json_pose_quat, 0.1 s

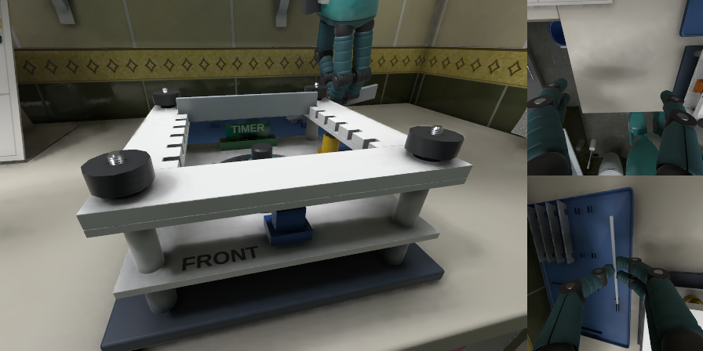R 512 -158 830, 27 -16 -95, -96 -11 -25, 0, tips 0 -9 145, 12 8 147, -12 8 146. L 382 269 903, 0 0 -100, 0 -100 0, 126, tips 0 75 145, 12 -74 147, -12 -74 147. Base. Head -8 29. Camera 180 -13 892, 86 -12 -49, -14 -99 0
{"right": {"position": [0.512, -0.158, 0.830], "rotation": [0.033, -0.728, 0.667, -0.152], "gripper": 0.000, "thumb": [0.000, -0.009, 0.145], "index": [0.012, 0.008, 0.147], "middle": [-0.012, 0.008, 0.146]}, "left": {"position": [0.382, 0.269, 0.903], "rotation": [0.002, 1.000, 0.001, 0.000], "gripper": 0.126, "thumb": [0.000, 0.075, 0.145], "index": [0.012, -0.074, 0.147], "middle": [-0.012, -0.074, 0.147]}, "base": [0.000, 0.000, 0.000], "head": [-0.138, 0.511]}

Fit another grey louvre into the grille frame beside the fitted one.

{"right": {"position": [0.493, -0.146, 0.860], "rotation": [0.023, -0.732, 0.669, -0.126], "thumb": [0.000, 0.002, 0.140], "index": [0.012, -0.001, 0.143], "middle": [-0.012, 0.000, 0.143]}, "left": {"position": [0.382, 0.269, 0.904]}}
